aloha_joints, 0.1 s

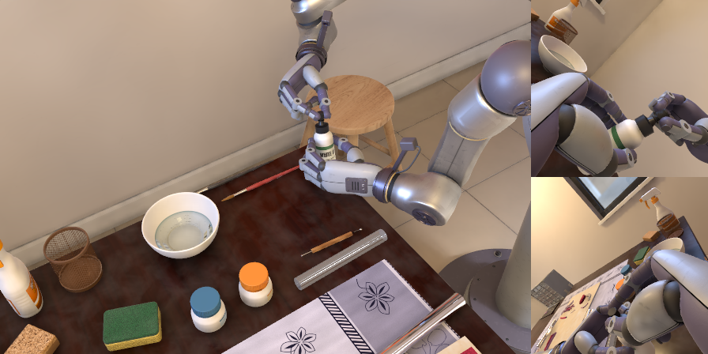R joints -11 66 52 67 62 -27, 589 126 185, -53 81 -24, 84 54 -3, 0, tips 17 39 137, 23 61 137, 5 35 93, -11 28 77. L joints 10 47 132 -35 -72 68, 578 148 129, 40 -91 -15, -92 -40 0, 30, tips 16 -27 137, 24 -73 138, 6 -74 137, -14 -73 134. Camera 531 990 901, 14 -69 -71, -99 -12 -7
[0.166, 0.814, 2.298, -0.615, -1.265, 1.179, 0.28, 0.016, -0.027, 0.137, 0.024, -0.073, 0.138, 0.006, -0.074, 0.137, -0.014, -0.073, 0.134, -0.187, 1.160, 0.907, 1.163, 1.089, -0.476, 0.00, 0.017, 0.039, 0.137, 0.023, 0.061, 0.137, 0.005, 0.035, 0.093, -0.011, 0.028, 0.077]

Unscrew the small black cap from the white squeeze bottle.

[0.166, 0.815, 2.299, -0.615, -1.266, 1.178, 0.14, 0.017, -0.058, 0.127, 0.023, -0.054, 0.131, 0.005, -0.066, 0.134, -0.014, -0.067, 0.132, -0.197, 1.160, 0.915, 1.172, 1.077, -0.482, 0.00, 0.018, 0.059, 0.130, 0.022, 0.044, 0.130, 0.005, 0.033, 0.089, -0.011, 0.028, 0.072]
